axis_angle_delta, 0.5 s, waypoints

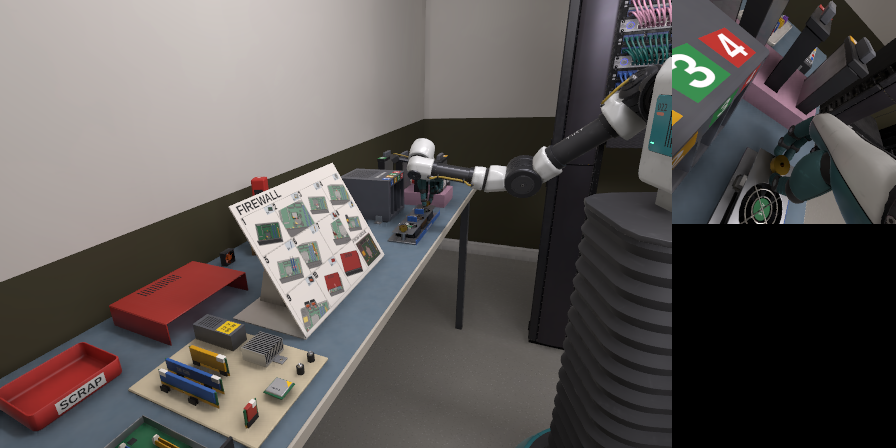R 492 -535 51, 1 1 -100, -35 -94 -1, 22, tips 15 28 125, 24 64 125, 6 66 125, -10 40 66, -22 39 59. Base. Camera 563 857 479, 18 -92 -34, -98 -16 -6

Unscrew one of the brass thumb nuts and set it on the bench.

position: 0.0 0.1 0.0; rotation: -0.06 0.07 -1.00 7.1; gripper: 0.4; thumb: 0.2 1.6 -0.5; index: -0.1 -0.8 -0.3; middle: 0.0 -0.8 -0.3; ring: 0.0 0.0 -0.4; little: 0.1 0.1 -0.4
base: 0.0 0.0 0.0
